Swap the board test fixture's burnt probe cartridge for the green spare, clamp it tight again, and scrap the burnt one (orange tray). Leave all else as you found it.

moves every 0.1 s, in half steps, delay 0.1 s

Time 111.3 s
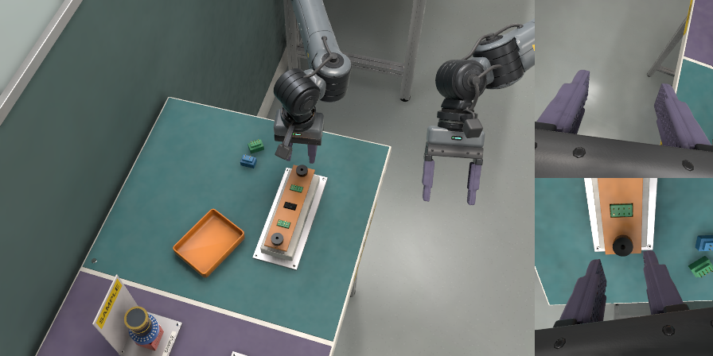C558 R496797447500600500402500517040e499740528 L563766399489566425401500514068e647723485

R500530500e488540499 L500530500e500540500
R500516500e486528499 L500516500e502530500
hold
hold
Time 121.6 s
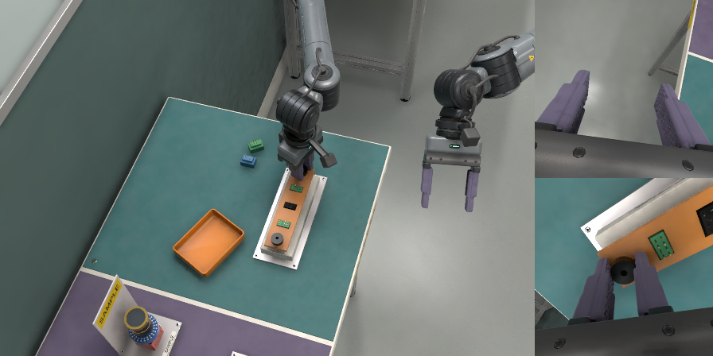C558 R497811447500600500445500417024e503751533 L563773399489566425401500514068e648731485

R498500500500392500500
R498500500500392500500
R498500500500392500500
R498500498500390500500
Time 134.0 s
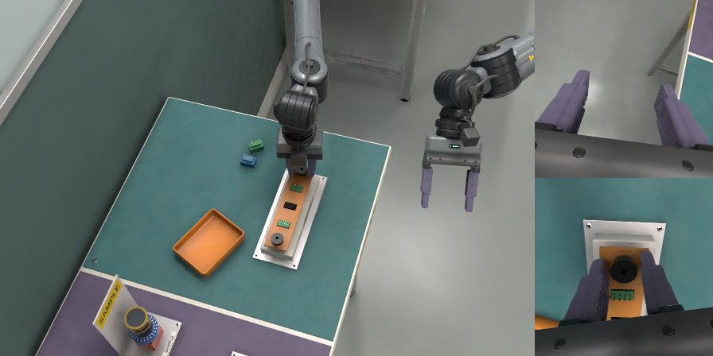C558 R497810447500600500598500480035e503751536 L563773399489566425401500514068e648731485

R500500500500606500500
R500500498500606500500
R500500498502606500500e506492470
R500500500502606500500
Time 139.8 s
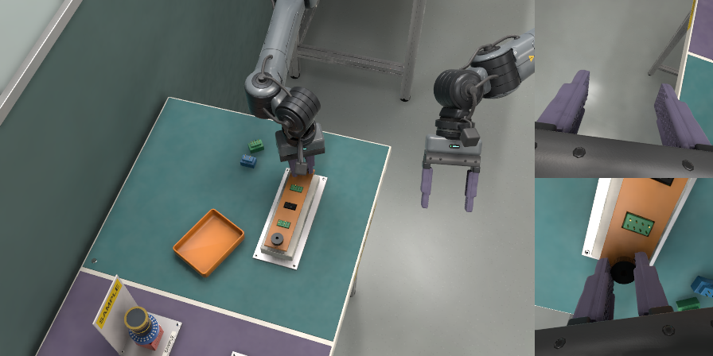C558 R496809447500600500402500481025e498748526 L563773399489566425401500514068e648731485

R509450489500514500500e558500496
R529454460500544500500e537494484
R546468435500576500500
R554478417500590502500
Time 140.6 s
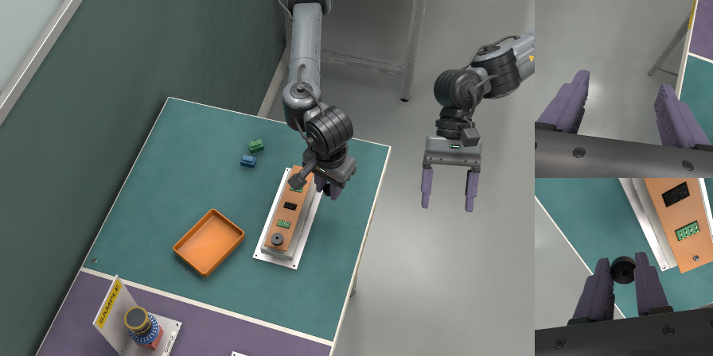C558 R511799425500600500421500561025e504741513 L563773399489566425401500514068e648731485

hold
hold
hold
hold
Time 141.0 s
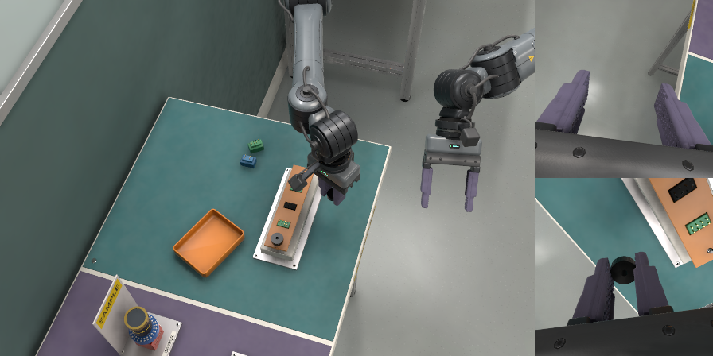C558 R512799423500600500426500568025e504740510 L563773399489566425401500514068e648731485

R500508500e500508500 L500508500e500508500
R500524500e500524500 L500524500e500524500
R500538500e500538500 L500540500e500538500
R500548500e498542500 L500548500e500542500
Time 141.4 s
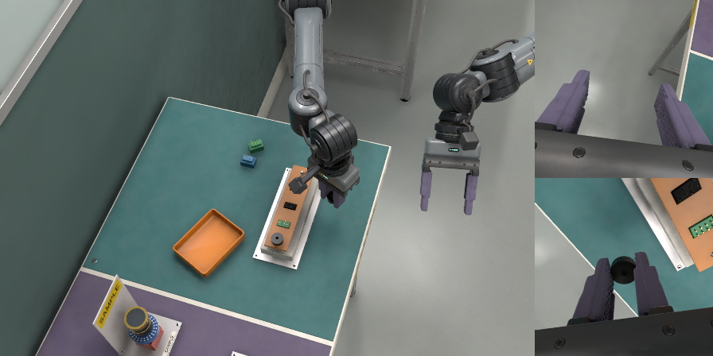C558 R512802423500600500426500567025e504742510 L563777399489566425401500514068e647734485

R500550500e496540500 L500550500e500542500
R500546500e498540500 L500546500e500540500
R500540500e500540500 L500542502e500540500
R500538500e502540500 L500538500e500540500
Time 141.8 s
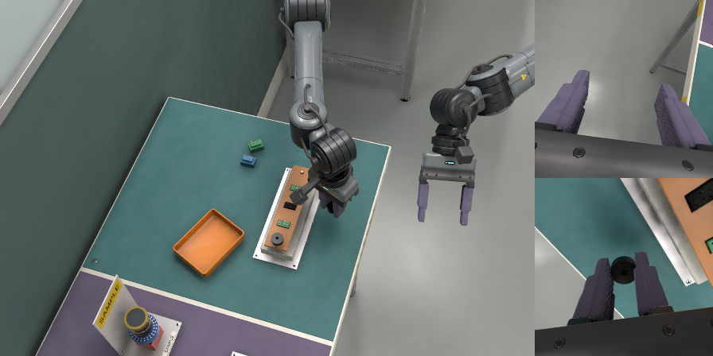C558 R512813423500600500426500567025e503751510 L563787399489566425401500514068e647743485

R500538500e502540500 L500538500e500540500
R500536500e502540500 L500536500e500540500
R500526500e504540500 L500526500e502538500
Re504522500 Le502522500
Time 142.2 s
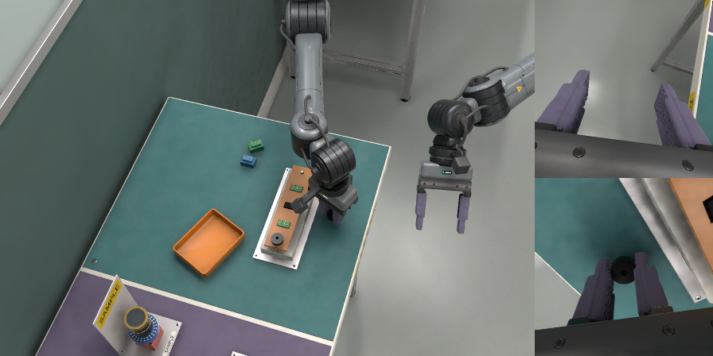C558 R512821423500600500426500567025e503760510 L563796399489566425401500514068e647752485

hold
hold
hold
hold
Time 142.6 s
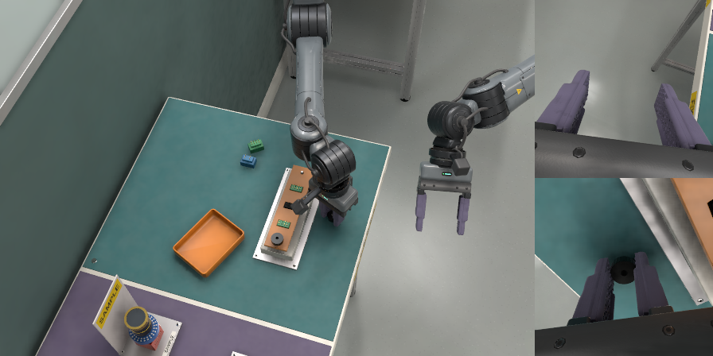C558 R512822423500600500426500567025e504763510 L563796399489566425401500514068e648754485

R500506500
R500512500
R500512500
R500510500502500500516
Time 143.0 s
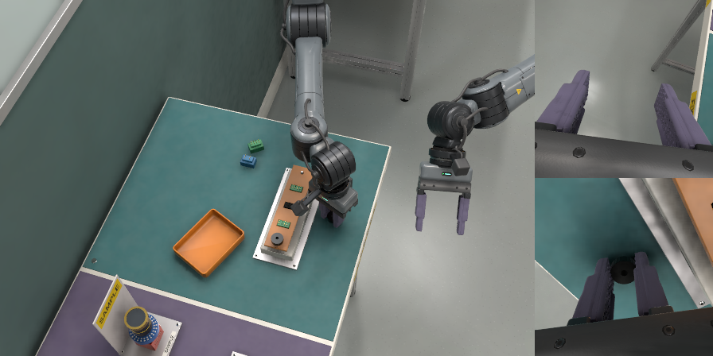C558 R512823423500600500426500567025e504763510 L563796399489566425401500514068e648754485

R500506500
R500504500
hold
hold
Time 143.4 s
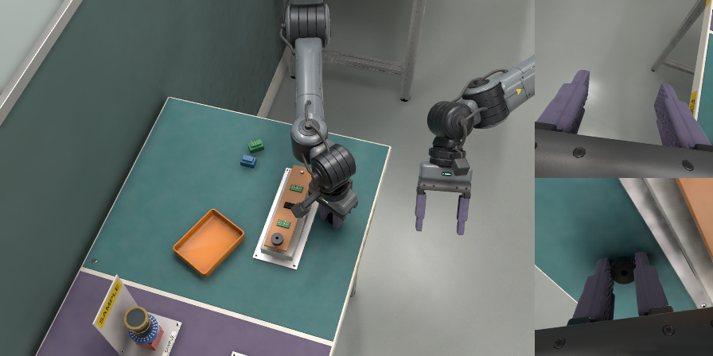C558 R512824423500600501426500567026e503763510 L563796399489566425401500514068e648754485

hold
hold
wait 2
R500474500
R500444500
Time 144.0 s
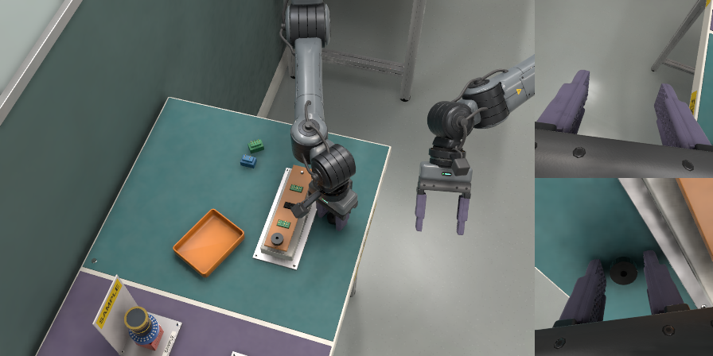C558 R512824423500600501426499567041e503763510 L563796399489566425401500514068e648754485

R498418498500504500500
R490408493500512500500
R464426476500542502500
R435452458500574502500
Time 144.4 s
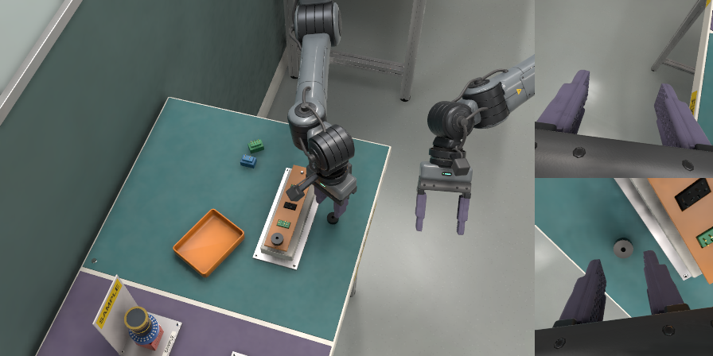C558 R511806422500600500432500573041e509762509 L563796399489566425401500514068e648754485

R419476449500594500500
R419492449500600500500
R433500457500602500500
R448500466500604502500
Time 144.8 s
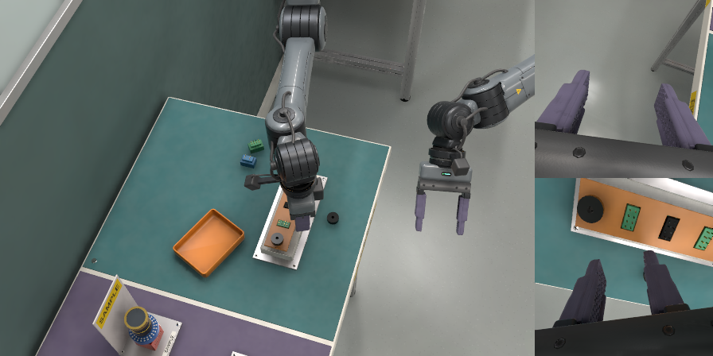C558 R493802411500600501497499600041e501756501 L563796399489566425401500514068e648754485

R465502478500604502500
R477500484498602502500
R487500491498602502500
R492500495500602502500
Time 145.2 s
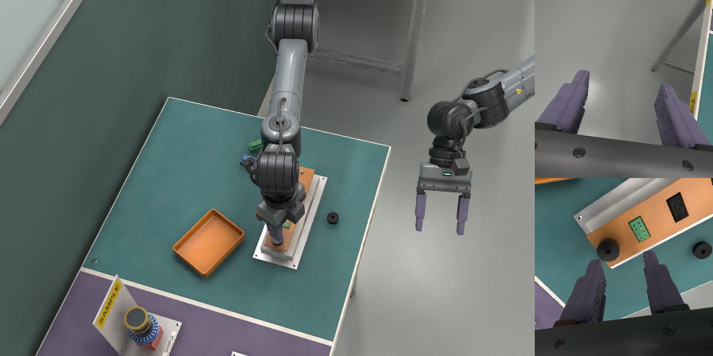C558 R486802407500600500570500572041e497751497 L563796399489566425401500514068e648754485

R494500498500602500500
R496500498500602500500
R498502498500600502500
R498500498500600502500e511480483
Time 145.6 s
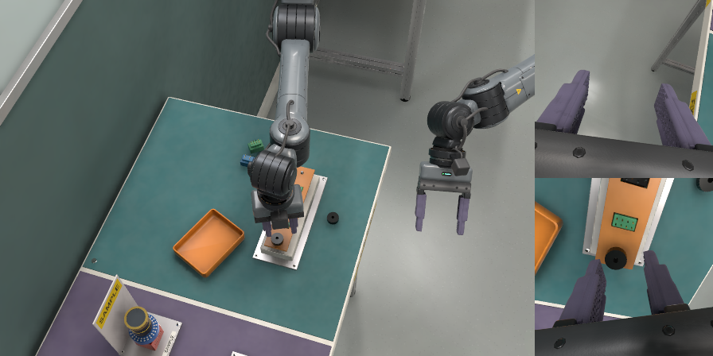C558 R485802406500600501600500501041e497749495 L563796399489566425401500514068e648754485

R498500498500602500500
R498500498500602500500
R496500500500602502500
R498500500500602502500
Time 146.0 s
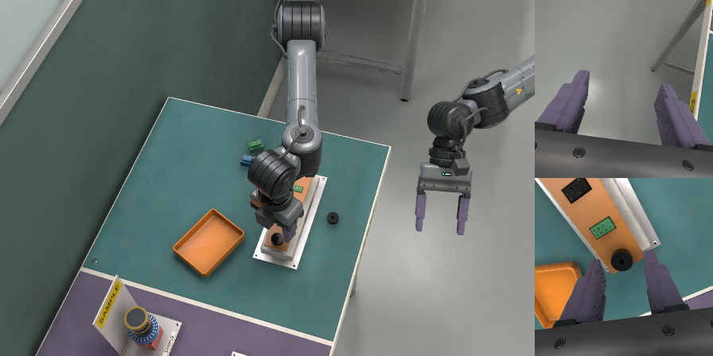C558 R485802406500600500571500430041e499744491 L563796399489566425401500514068e648754485

R498500498500602500500
R496500498500602500500
R498498498500602502500
R498500498500602502500
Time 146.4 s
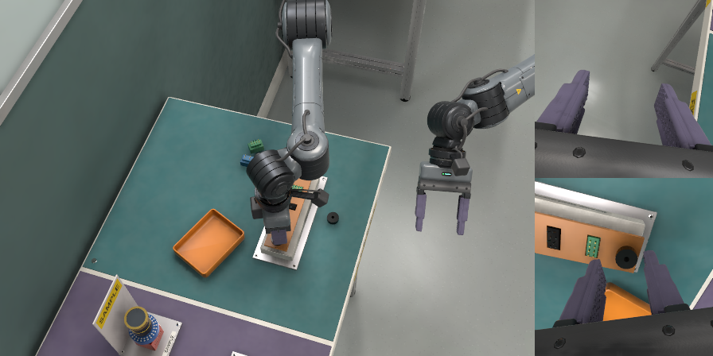C558 R484802406500600500500500400041e503737486 L563796399489566425401500514068e648754485

R498500498500602500500
R496500498500602500500
R496500498500602502500
R498500500500602500500
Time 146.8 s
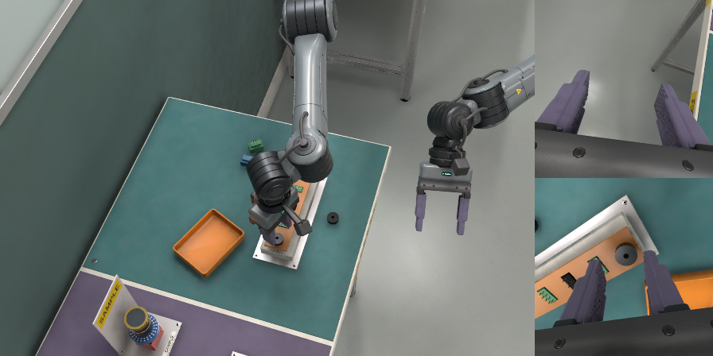C558 R483802405500600500429500430041e504729481 L563796399489566425401500514068e648754485

R498500500500600500500
R496498498500594502500
R498498498500576502500
R498500498500554500500
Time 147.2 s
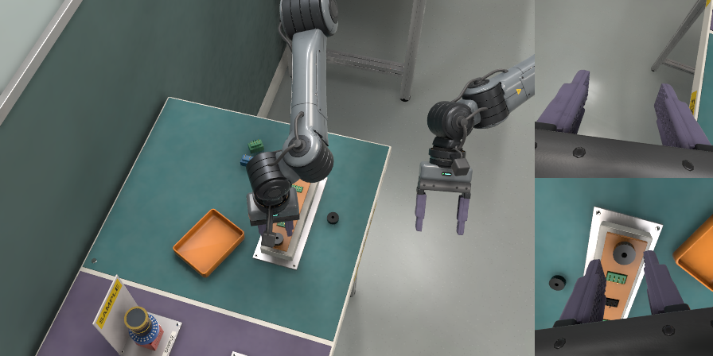C558 R483802405500600500400500495041e504723479 L563796399489566425401500514068e648754485

R500502500500528500500
hold
R500500500
hold
hold
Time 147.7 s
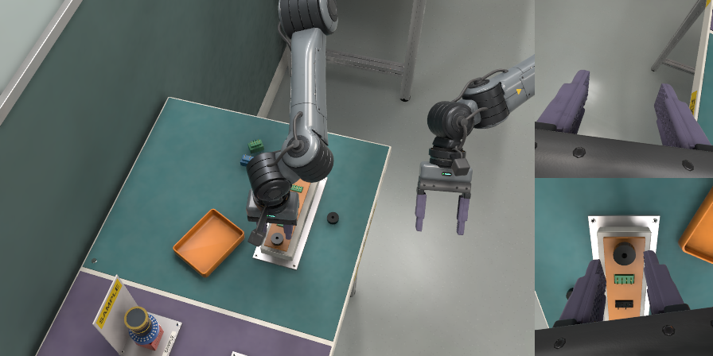C558 R483802405500600501401500514041e503722478 L563796399489566425401500514068e648754485

hold
R500522500
R500542500
R500544502
R500532500498500500474
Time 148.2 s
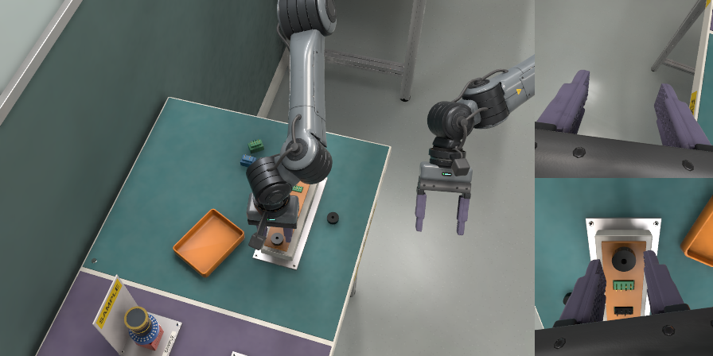C558 R483807405500600501401499514041e502723479 L563796399489566425401500514068e647754485

R500518498
R500508498
hold
hold
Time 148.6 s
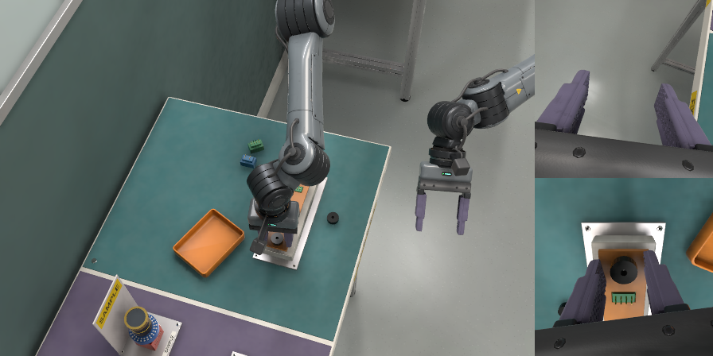C558 R483811405500600500401500514041e502724479 L563796399489566425401500514068e647754485

hold
hold
hold
hold
R500500502500454500500e504512504
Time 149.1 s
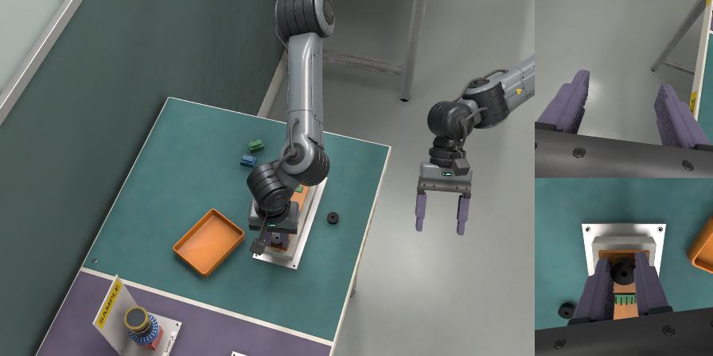C558 R483811405500600500401500513024e502725479 L563796399489566425401500514068e648754485

R500500502500408500500
R498500502500394500500e505524510
R498500500502394500500
R498500500502392500500e501528514
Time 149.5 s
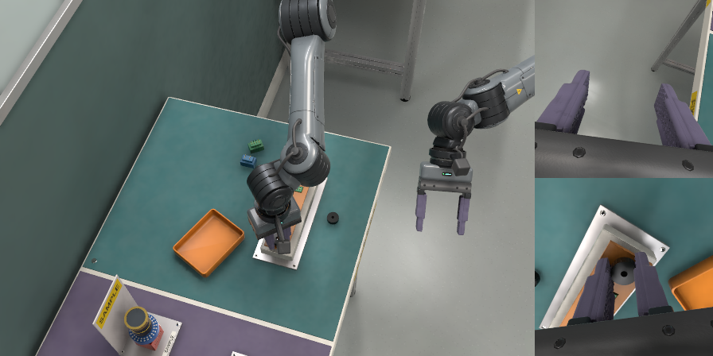C558 R483811405500600500413500451024e503728481 L563796399489566425401500514068e648755485

R498500500500392500500
R498498500500392500500
R496498500500392500500
R496498500500392500500
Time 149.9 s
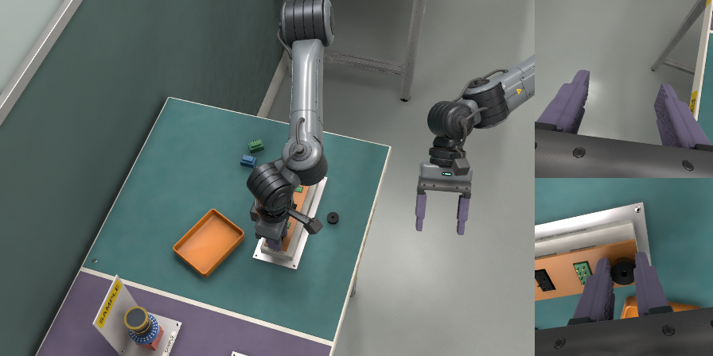C558 R483811405500600500467500406024e503735484 L563796399489566425401500514068e647755485

R496498500500392500500
R496498498500392500500
R496498498500392500500
R496498498500394502500
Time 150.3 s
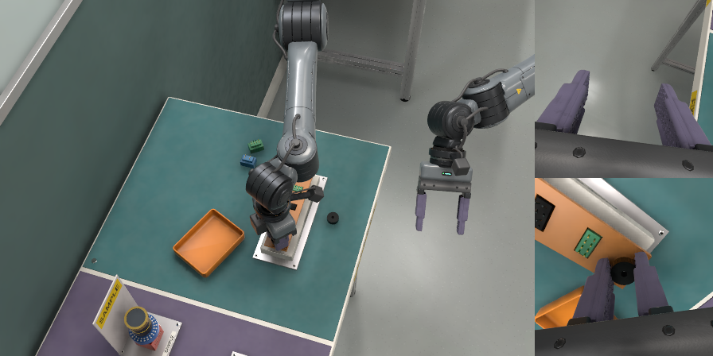C558 R483811405500600500556500417024e501743489 L563796399489566425401500514068e647755485

R498498498500394502500
R498498498500392500500
R498498498500392500500
R498498496500392502500
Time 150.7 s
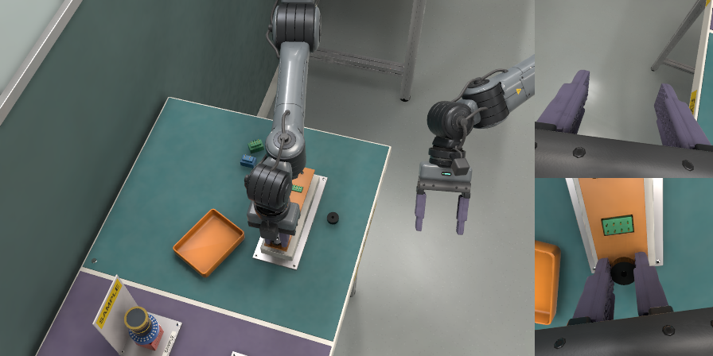C558 R483811405500600500599500484024e497747493 L563796399489566425401500514068e647755485

R498498496500392500500
R498498496500392500500
R500498496500392500500
R500498496498392500500
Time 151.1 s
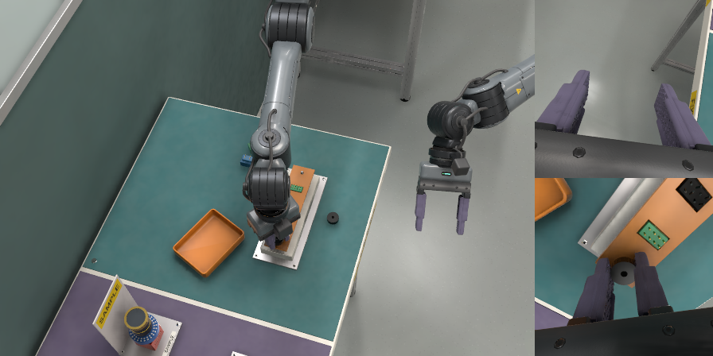C558 R482811405500600501579499561024e494748494 L563796399489566425401500514068e648755485

R500498498498392500500
R500498498500394500500
R500498498500394500500
R502498498500392500500
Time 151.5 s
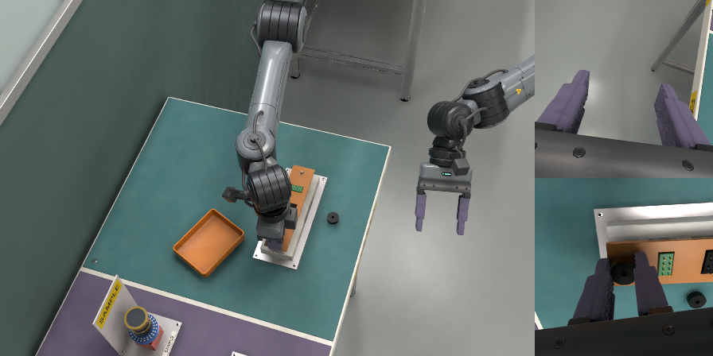C558 R482811405500600501509499600024e490745492 L563796399489566425401500514068e648755485

R502498498500392500500
R502498498500394500500
R502498500500394500500
R500498500500392498500
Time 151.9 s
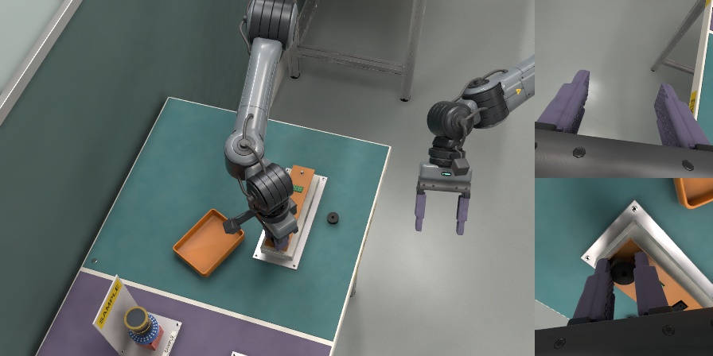C558 R482811405499600500433499574024e485738488 L563796399489566425401500514068e648755485

R500498500500394498500
R500498500500394500500
R500498500500400500510e499478490
R500498500500432500500
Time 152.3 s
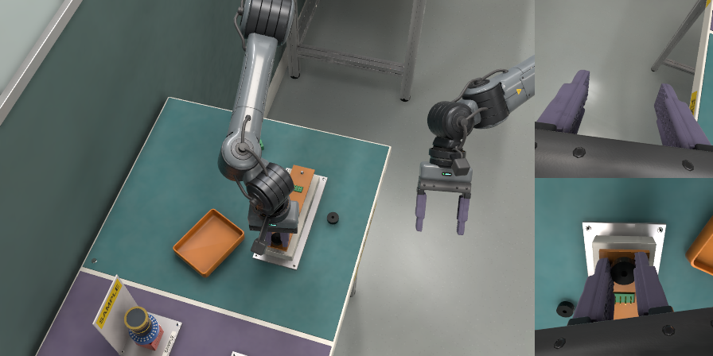C558 R483811405500600500400500502024e483730484 L563796399489566425401500514068e648755485

R500498500500466500500
R500498500500486500500
R500500500500504500500
R500500500500546500500
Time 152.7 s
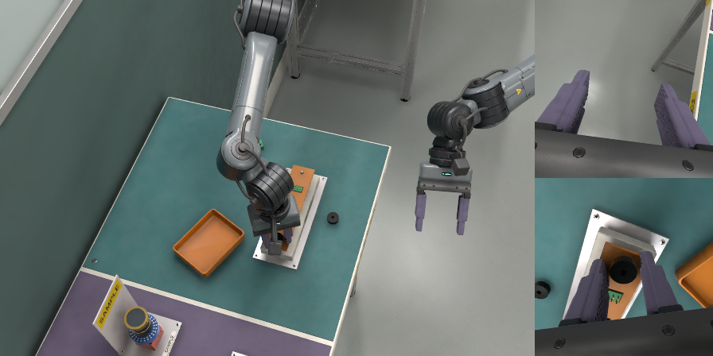C558 R483811405500600500403500477034e483728483 L563796399489566425401500514068e648754485

R500500500500588500500
R500502500500604500500
R500502500500606500500e505534518
R500500500500608500500
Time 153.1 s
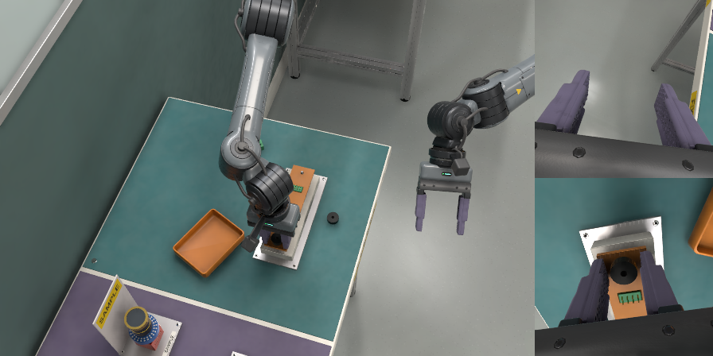C558 R482811405500600500409500540034e484731485 L563796399489566425401500514068e647754485

R500500502500608500500
R500500500500606500500
R500500500500606500500
R500500500500606502500
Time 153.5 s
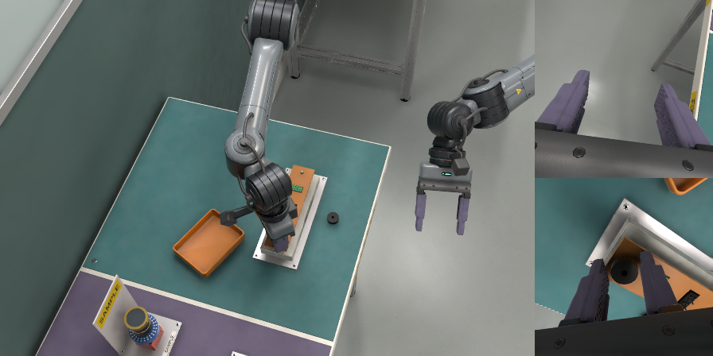C558 R483811405500600500468500595034e486739489 L563796399489566425401500514068e647754485

R500502500500606502500
R502502500500606500500
R500500500500606500500
R500500500500606502500
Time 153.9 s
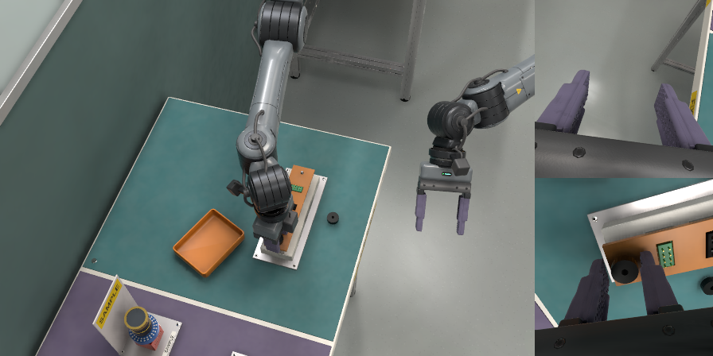C558 R483811405500600500548499588034e490745493 L563796399489566425401500514068e647754485

R500500500500606502500
R500500500500606500500
R500500500500606500500
R500500500500606502500
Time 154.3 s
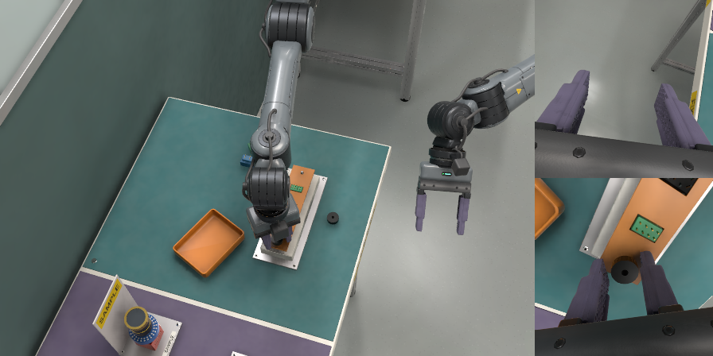C558 R482811405500600500597499525034e494748494 L563796399489566425401500514068e647754485

R500500500500606502500
R500500498500606500500
R500498498500606500500
R500498500500606502500
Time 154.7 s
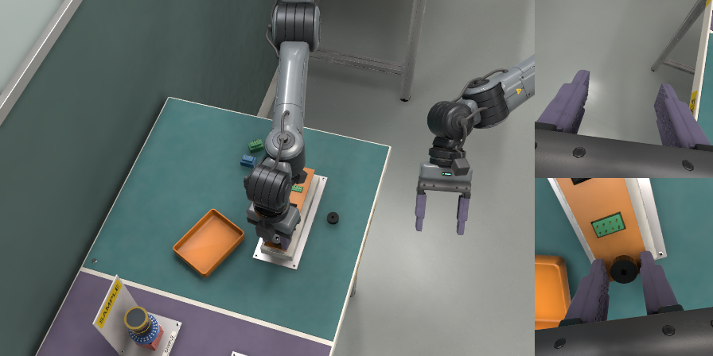C558 R483811405501600500584500446034e497747493 L563796399489566425401500514068e647754485

R500500500500606502500
R500500500500606500500
R500500500500606500500
R500500500500606500500
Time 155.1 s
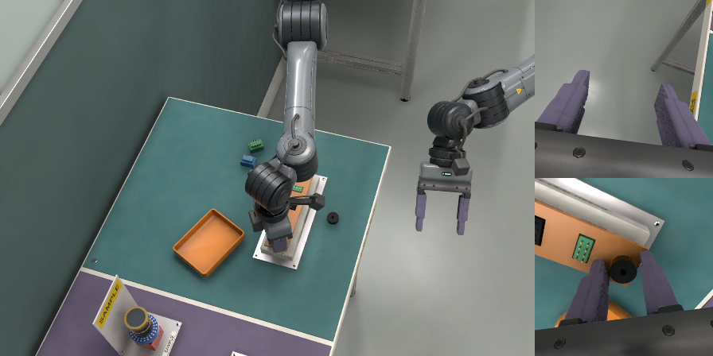C558 R482811405500600500517500402034e501742489 L563796399489566425401500514068e647754485

R500500500500606500500
R500500500502606502500
R500498500502606502500
R500498500500606500500
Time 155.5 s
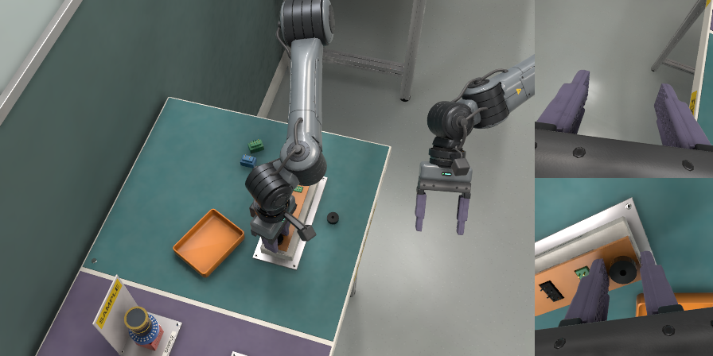C558 R483811405500600500440500420034e503733484 L563796399489566425401500514068e647754485

R500500500500606500500
R500500500500606500500
R500498500500600502480
R500500500500568502500
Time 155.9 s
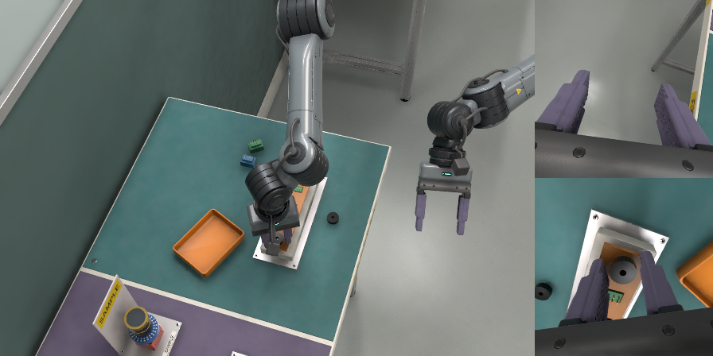C558 R482811405500600500401500489034e502727480 L563796399489566425401500514068e648754485

R500500500500534500500
R500500500500512500500
hold
R500500500500500500500
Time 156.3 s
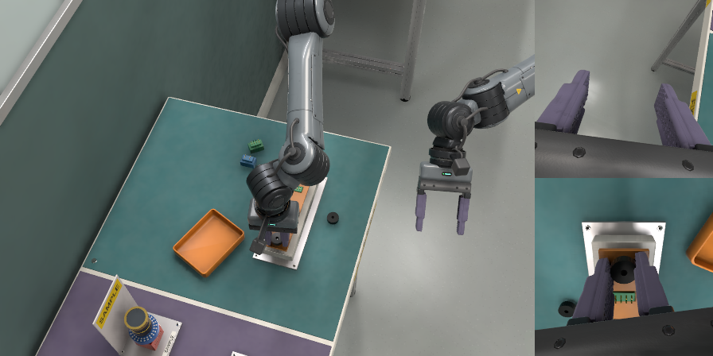C558 R483811405500600500401500513025e502725479 L563796399489566425401500514068e648754485

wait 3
R498500500500454500500
R498500500500408500500
R498500500500394500500e505526510
R498500498500394500500
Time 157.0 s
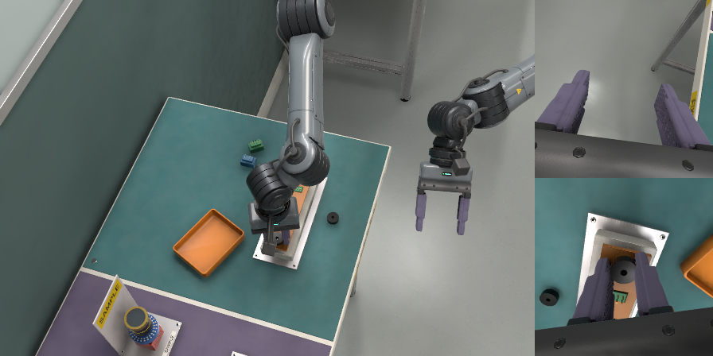C558 R483811405500600500402500479025e502726480 L563796399489566425401500514068e648754485

R498500498500394500500
R498500500500392500500
R498500500500392500500
R498500498500392500500e493538522
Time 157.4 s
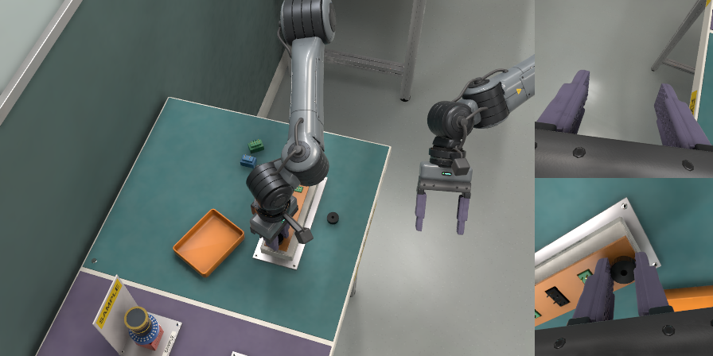C558 R483811405500600500448500414025e503732483 L563796399489566425401500514068e647755485

R498498498500392500500
R498498498500394500500
R498498498500394500500
R498498498500392500500
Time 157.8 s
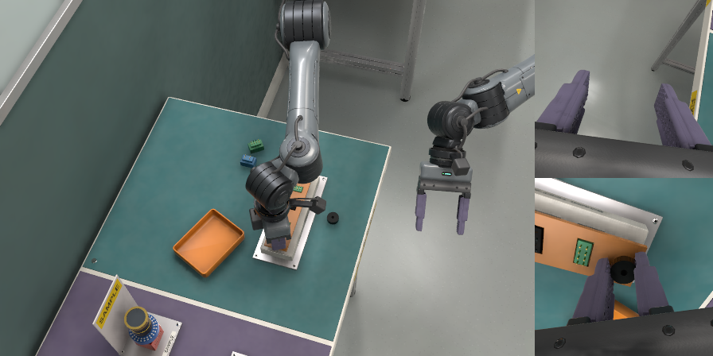C558 R483811405500600500528500404025e501741488 L563796399489566425401500514068e647755485

R498498498500392500500
R498498498500394500500
R498498498500394500500
R498498498500392500500
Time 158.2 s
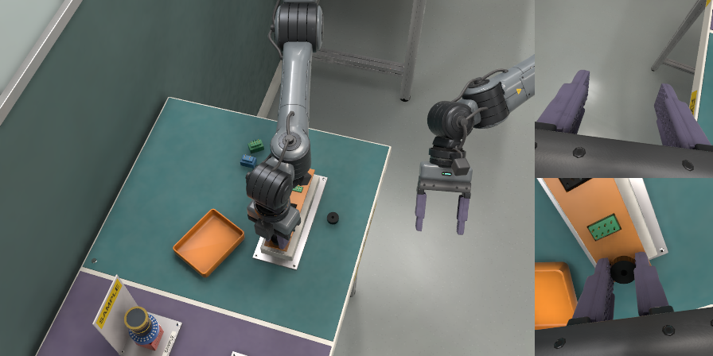C558 R483811405500600500589500455025e498746492 L563796399489566425401500514068e648755485

R498498498500392500500
R498498498500394500500
R500498498500394500500
R500498498500394500500
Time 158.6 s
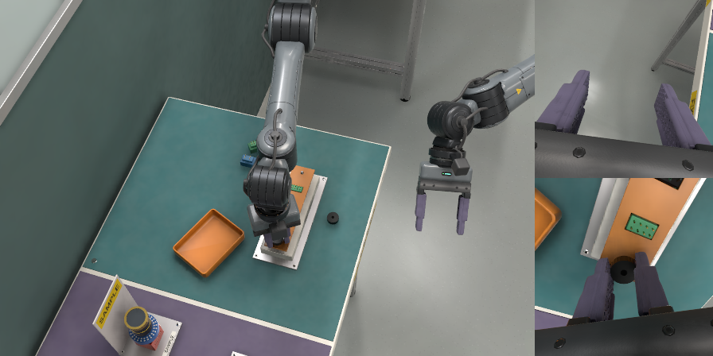C558 R483811405500600500594500535025e495748494 L563796399489566425401500514068e648755485

R500498498500392500500
R498498498500392500500
R498498498500394500500
R500498498500394500500
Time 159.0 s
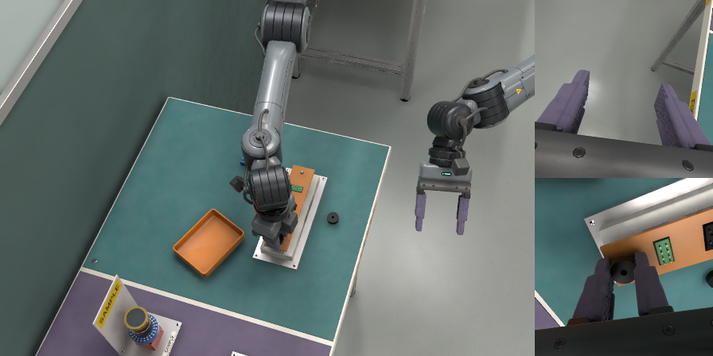C558 R483811405500600500538500592025e491747493 L563796399489566425401500514068e648754485

R500498498500392500500
R500498498500392500500
R500498498500394500500
R500498498500394500500
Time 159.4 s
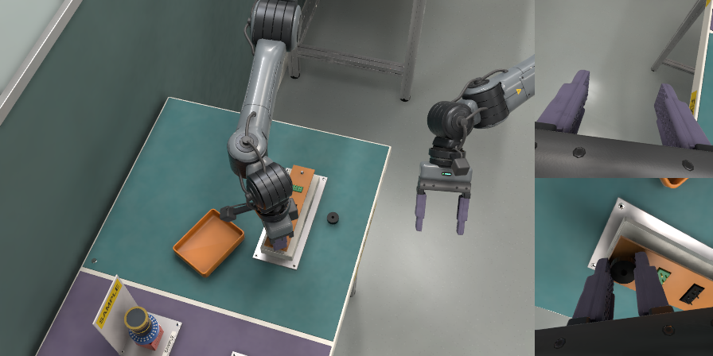C558 R483811405500600500458500591025e486740490 L563796399489566425401500514068e648754485

R500498498500394500500
R500498498500394500500e493468484
R500498500500394500500
R500498500500400500510
